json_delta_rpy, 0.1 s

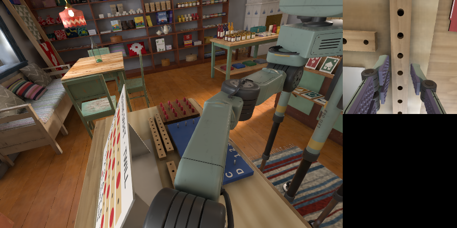R 615 590 42, 1 0 -100, -37 93 0, 32. Base. Camera 604 661 472, 11 -83 -54, -99 -6 -11

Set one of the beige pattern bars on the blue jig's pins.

{"arm": {"grip": 0.11}}
